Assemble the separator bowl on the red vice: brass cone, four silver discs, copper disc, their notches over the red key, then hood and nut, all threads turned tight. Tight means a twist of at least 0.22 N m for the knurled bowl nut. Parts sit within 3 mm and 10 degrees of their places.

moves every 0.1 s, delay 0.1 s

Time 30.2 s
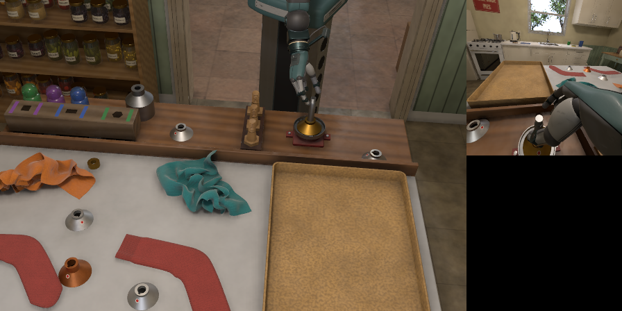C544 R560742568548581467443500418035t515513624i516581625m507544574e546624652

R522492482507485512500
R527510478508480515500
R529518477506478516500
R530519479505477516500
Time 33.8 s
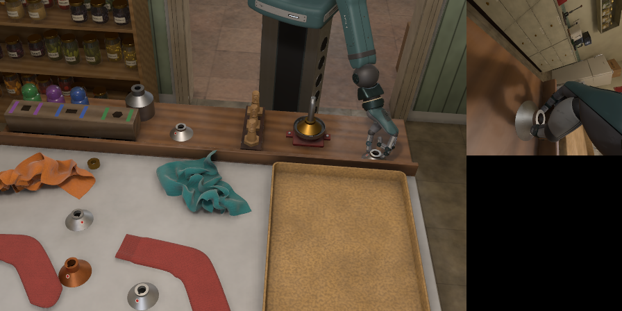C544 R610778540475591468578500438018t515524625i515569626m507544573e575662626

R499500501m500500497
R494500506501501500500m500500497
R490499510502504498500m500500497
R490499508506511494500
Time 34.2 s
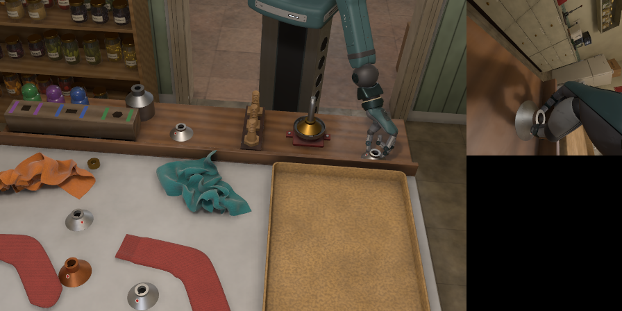C544 R608778542475592469577500437017t515524625i515569625m507544569e574660627

R492499503511518489500
R495499500512522487500
R497499498512524485500
R497499498510525484500
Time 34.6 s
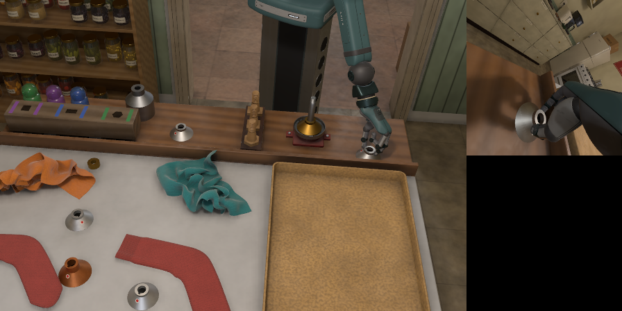C544 R606778544483598486561499421017t515524625i515568625m507544568e573660626

R496500498508525484500
R496500499506525483500
R496500499505525482500
R496500500503525482500
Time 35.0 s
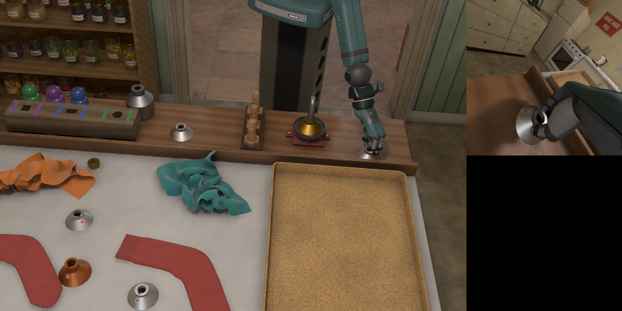C544 R606778544509600501523499403017t515525625i516568625m507544567e570660625

R496500501502524481500
R496501501500524480500
R496502501498522480500
R496502502497518482500
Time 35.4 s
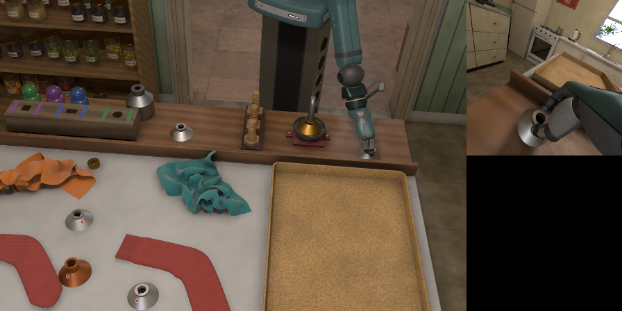C544 R605778544536593495488500401017t515525625i516568625m507544567e569659625

R497501502497513486500
R498500501498507492500
hold
R500500500
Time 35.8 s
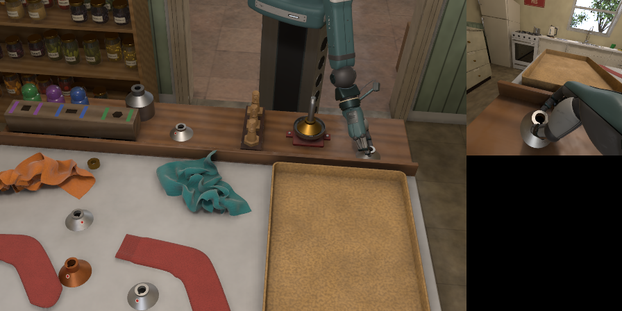C544 R605778544550585485472500404017t515525625i516568625m507544567e569660625

R500500500500500500500
R500500500500501499500t501507499i500493499m500500499
R500500501499503496500t501508498i501492498m500500497
R499500501498505493500t501509498i501491498
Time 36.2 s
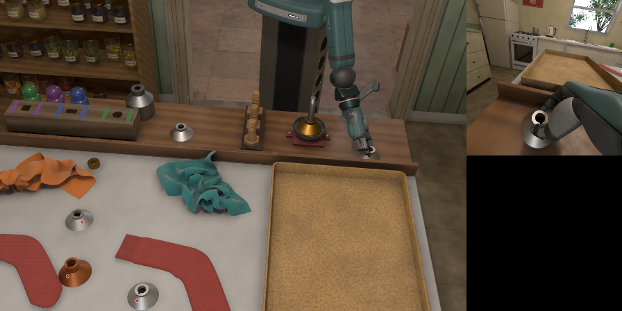C544 R605778544551584484471500404016t515525625i515568626m507544567e569660625

R499497501498504495500m500500497
R499493501m500501498
R498485501
R495477502500501500500
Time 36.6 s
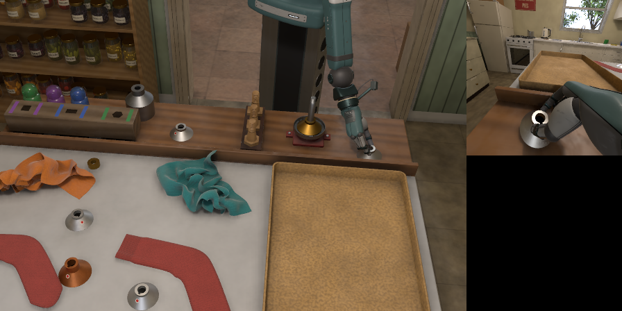C544 R604776544555581480467500406016t515525624i515568625m507545563e568658626

R488469504500502500500
R481463506500503500500
R475457509500504500500
R472454511501504500500
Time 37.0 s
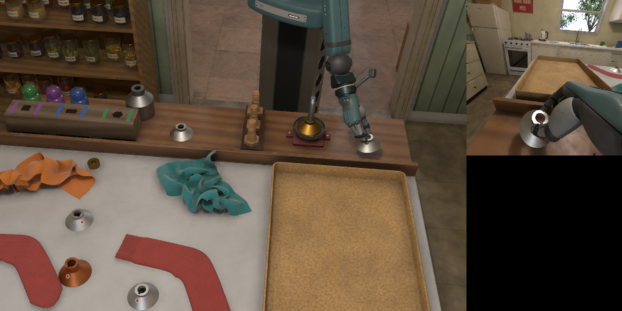C544 R598762546555581478463500407016t515525624i515568625m507545563e563645632

R470451513501505500500
R470451514500505500500
R467456516500505500500
R463462519500506500500
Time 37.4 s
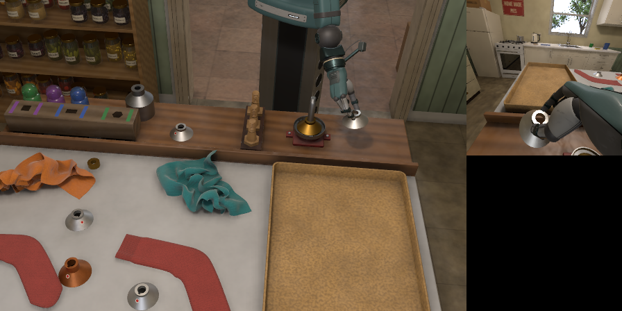C544 R587743551554581475458500409016t515525624i515568625m507545563e557632642

R458474523501507500500
R456486525501508501500
R460495524500507501500
R467500521500506500500
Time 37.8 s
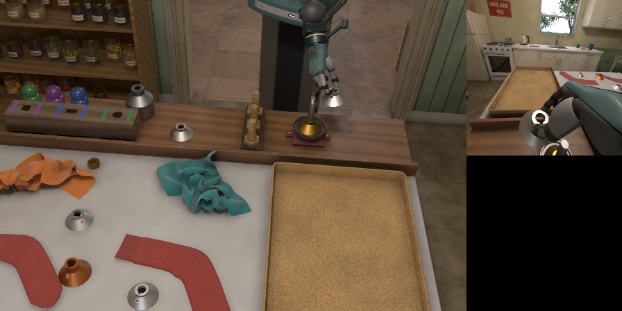C544 R570732560551581470449500414016t515525624i515568625m507545563e549622656

R478505515500504500500
R487508509500503500500
R493507504
R497503501
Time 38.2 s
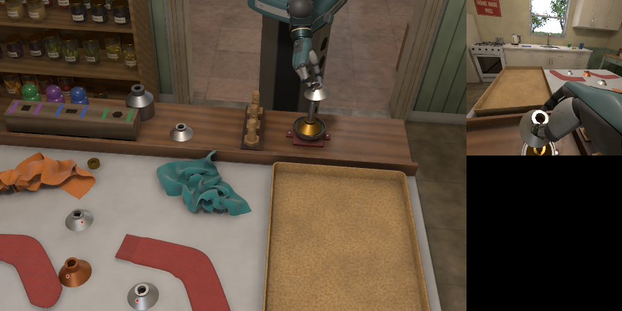C544 R560733567549581466443500418016t515525624i515568625m507545563e546620659

hold
hold
R500507500
R500515500
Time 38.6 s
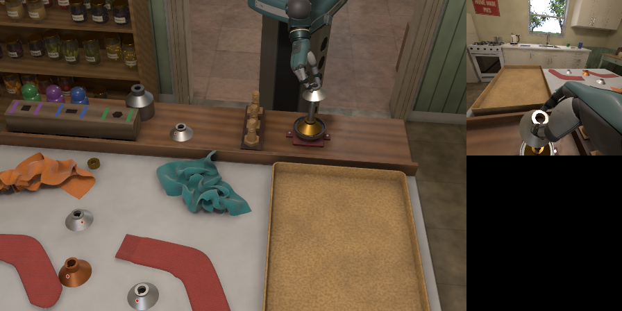C544 R560734567548581466442500418016t515525624i515568625m507545563e546620659

R500517500
R500515500
R500514501
R499513501
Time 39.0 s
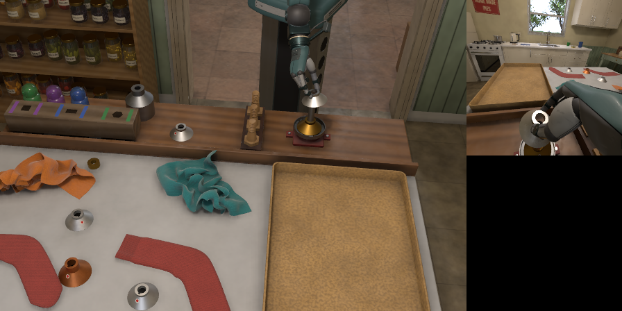C544 R560741567548581466442500418016t515525624i515568625m507545563e546624652

R499513500
R500512500
R500512500
R500511500
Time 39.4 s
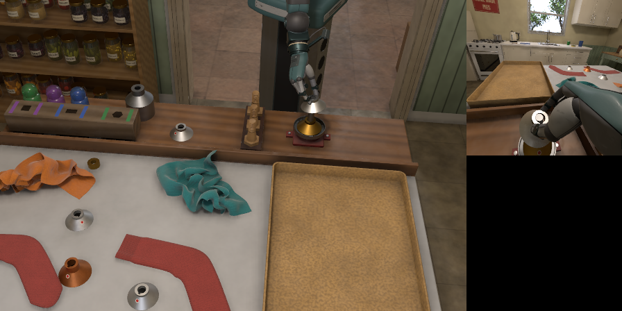C544 R560746568548581466442500418016t515525624i515568625m507545563e547626649

R500507500
hold
hold
R499511501
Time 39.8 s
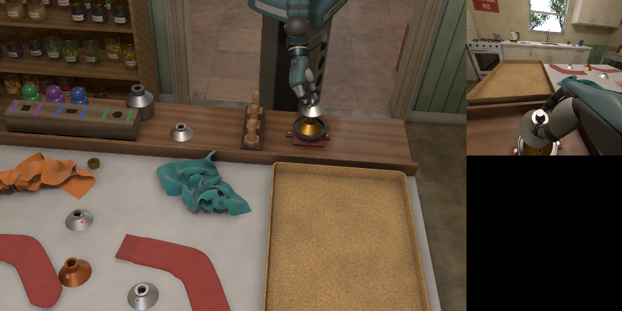C544 R560749567548581466442500418016t515525624i515568625m507545563e547628646

R499522500
R500528500
R500527501
R499524501
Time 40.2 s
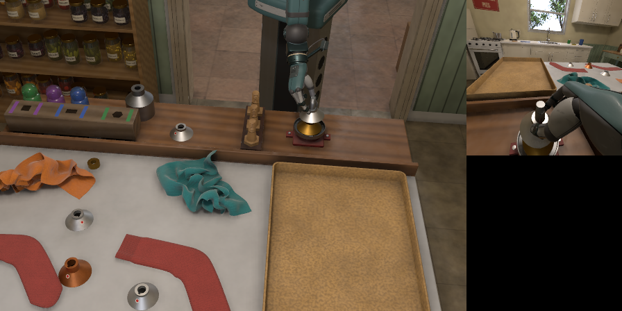C544 R560758567548581466443500418016t516525624i515568625m507545563e547635638

R499520500
R499512500
hold
hold
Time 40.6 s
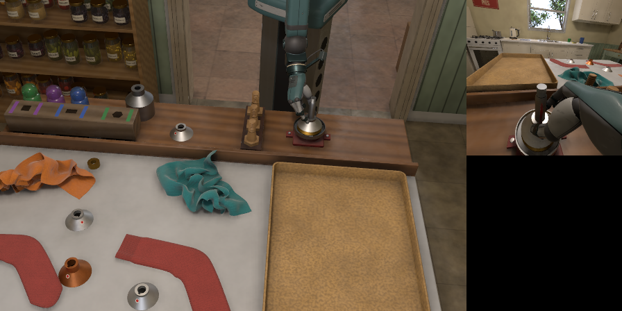C544 R560765567548581466442500418016t516525624i515568625m507545563e547639634

Rt499509498
Rt499506499i501493499
Rt499502500i500498500
Rt500499500i500501500
Rt500497500i500503500
Rt500495500i500505500
Rt499488500i500513500m500499505
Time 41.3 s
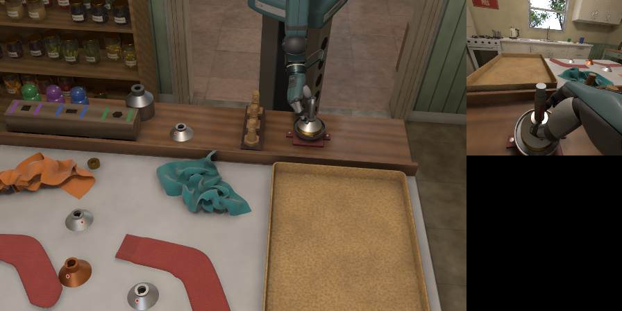C544 R559765568548581466442500418020t516522625i515570626m507545563e547639634

Rt499491500i500510500m500500506
Rm500500506
Rm499500506
hold
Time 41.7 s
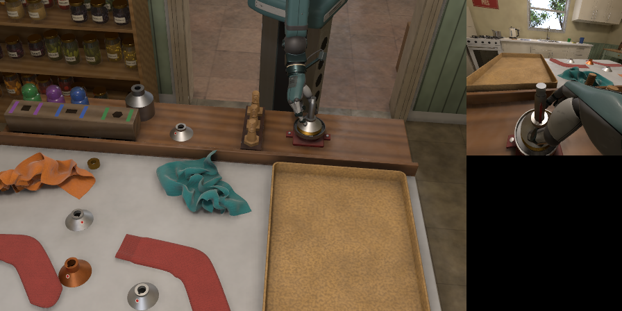C544 R559765567548581466442500418035t515513625i515581626m507545570e547639634

Rm500499503
Rm500499502
R500497500
R500483500
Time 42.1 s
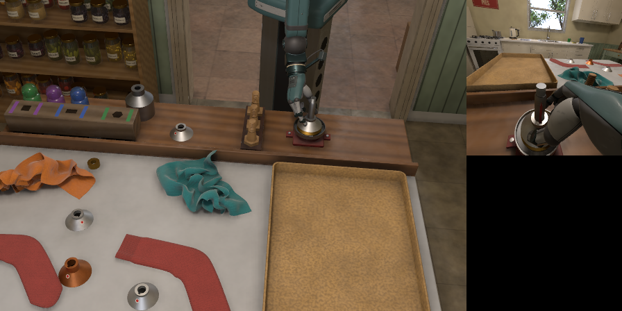C544 R559765567548581466442500418035t515512625i515581626m506543574e547639634

R500468501
R500459501
R500456500
R500455500
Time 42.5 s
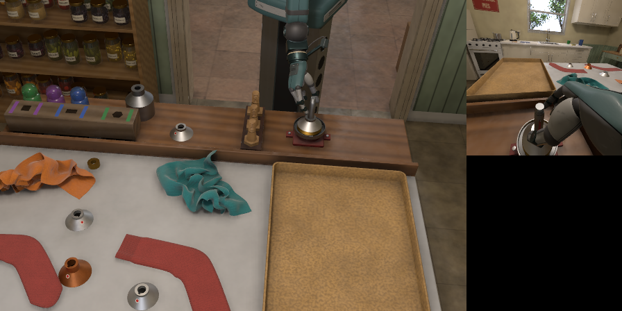C544 R559749568548581466442500418035t515512625i515581626m506543574e547628646

R498455499501500501500
R485463494503500504500
R469473488506500508500
R454485484508499512500
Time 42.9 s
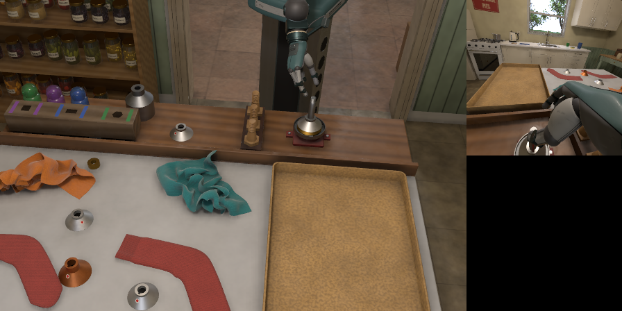C544 R555734566545583468442500418035t515512625i515581626m506543574e545620658

R444494484509497514500
R438499487510496515500
R436500489509495515500
R435503493508493515500
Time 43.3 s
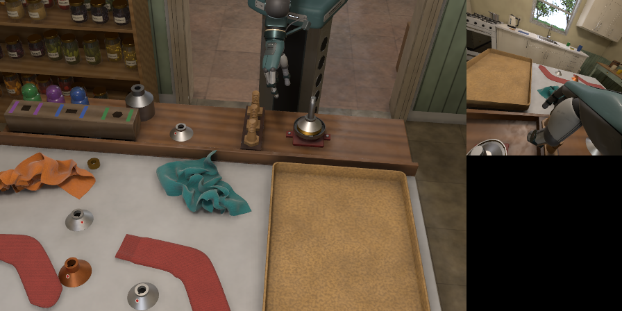C544 R528732560526595484447500415035t515512625i515581626m506543574e537621657

R436508497508492515500
R437516500508491515500
R439522502507490515500
R442528504505490514500
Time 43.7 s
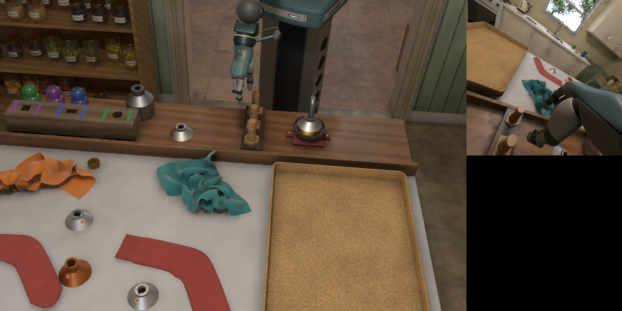C544 R504737560509600496458500409035t515512625i515581626m506543574e530625653

R445532507504491514500
R446533510504491513500
R447534512504491514500
R448534515503491514500
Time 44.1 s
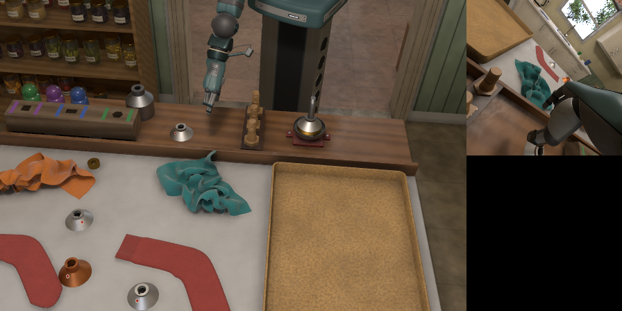C544 R478752564486599504472500404035t515512625i515581626m506543574e517635644

R450534517503493513500
R456533516502494511500
R466532514502496509500
R480529509501498506500
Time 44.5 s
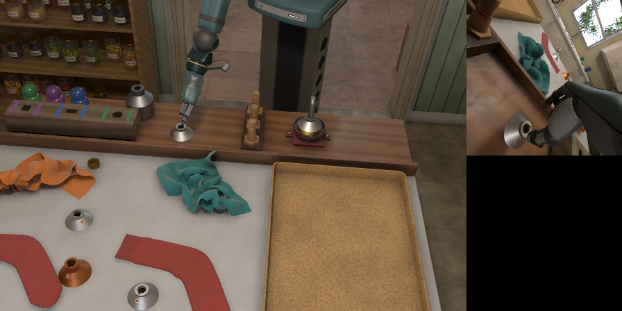C544 R461765570471596506480500402035t515512625i515581626m506543574e508643642

R491524504500499503500
R497514501
hold
hold
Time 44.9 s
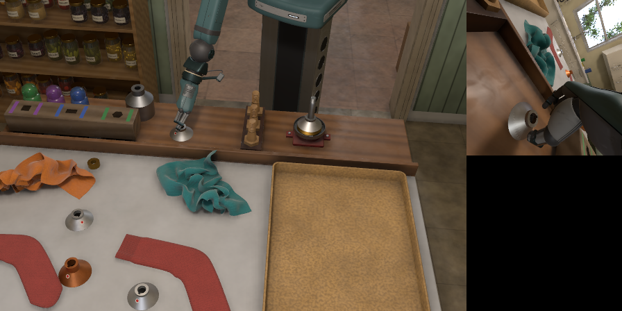C544 R457773571467594506482500402035t515512625i515581626m506543574e504650639

hold
R501504500t500505500i500495500
R501509500
R501511500i500495500
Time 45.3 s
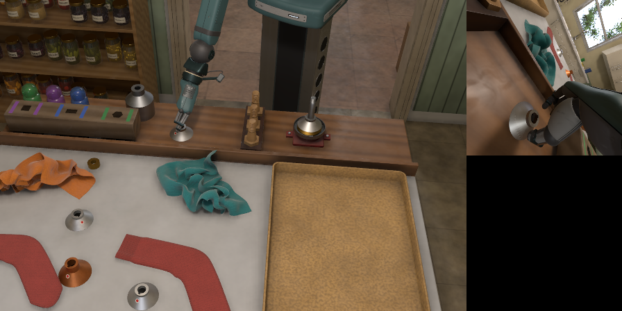C544 R457774571468594506482500402031t515515625i515578626m506543574e503650638

R501509500t500504500i500494500
R501505500t500504500i500494500
Rt500504500i500494500
R500500500t500505500i500494500
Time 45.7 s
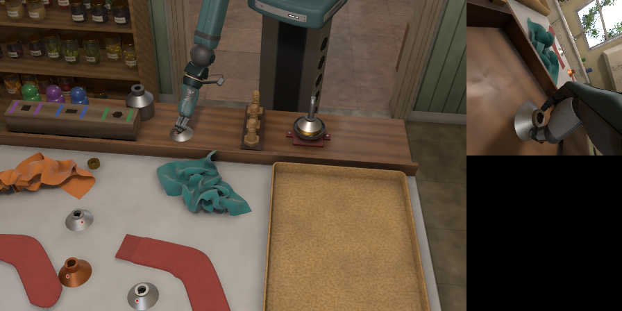C544 R457777571468594506482500402023t515519625i515572626m506543574e503653637

Rt500505500i500494500
Rt500505500i500493500
Rt500502499i500497499
Rt500506499i500494498m500500498
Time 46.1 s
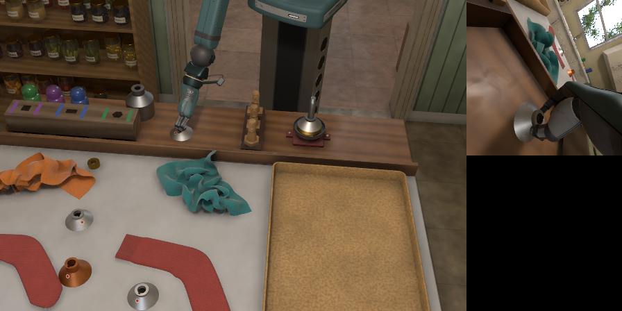C544 R457777571468594506482500402017t515523625i515567626m506543574e503653637

R500500500500501499500m500500497
R499500500498508493500t500507499i501494499m500500497
R497499500496517487500m500500497
R496499500495521484500
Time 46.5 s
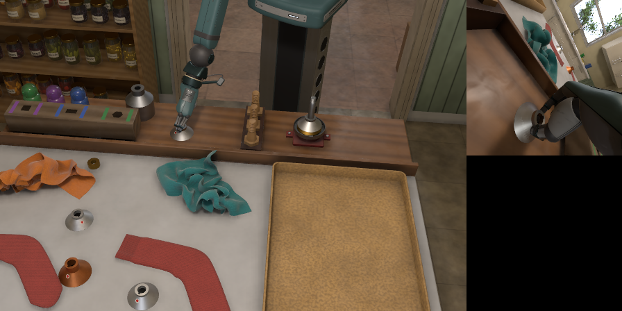C544 R457777571478597506470499405017t515523625i516566626m506543571e502653637

R496499500494523484500m500500497
R497500501492524485500
R497500502491524486500m500500497
R497500503489524487500
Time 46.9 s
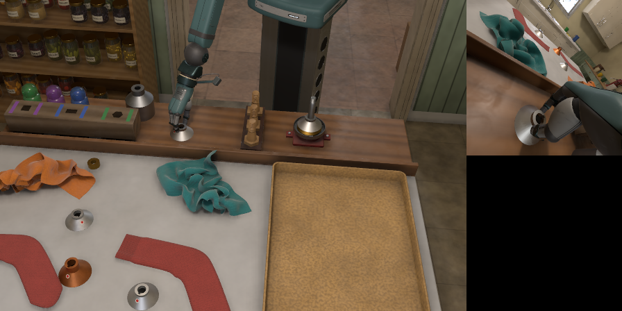C544 R457777571502600499439500421017t515523625i516566626m506543568e500653638

R497500503488524488500
R498500503487524488500
R499501504486523489500
R499501504484522490500
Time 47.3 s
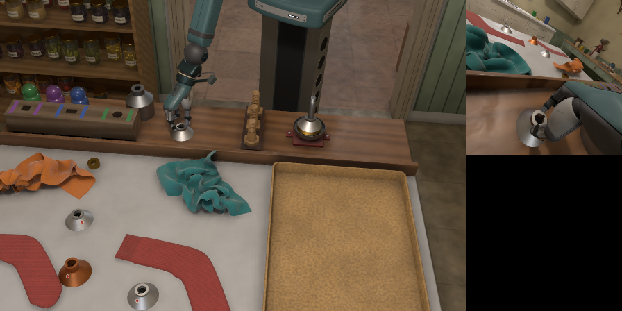C544 R456777572515596476415500447017t515523625i516566626m506543566e499653639

R499502504482521491500
R500502504484517493500
R500501503487512495500
R500501502493506498500
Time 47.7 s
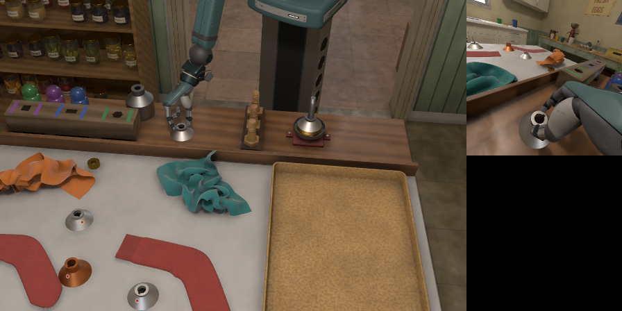C544 R456777572516586451405500469017t515523625i516566626m506543566e498654639

R500501501498502499500
R500500500t502507499m500501500
hold
Rt501505499i500495499
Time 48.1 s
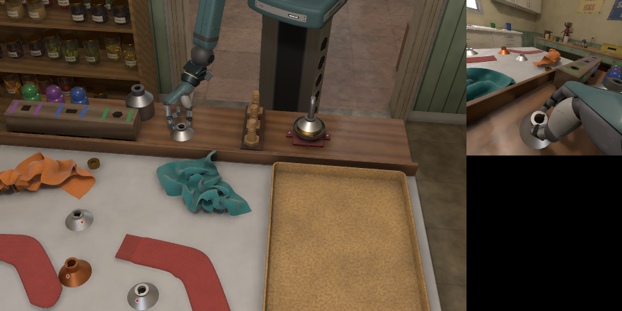C544 R456778572516585449404500471017t516523625i516566626m506544566e498655639

Rt500502500i500498500m500499500
Rt499499500i500501500
Rt499497500i500503500
Rt499495500i500505500
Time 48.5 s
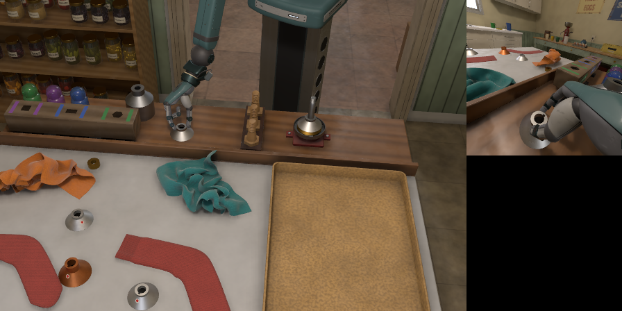C544 R456778572515585449404500471019t515522625i515568626m506543566e498655639

Rt500491499i500511499m500500502
Rt500495499i500508499m500500506
Rt501499500m500500506
Rt500501500m500500505
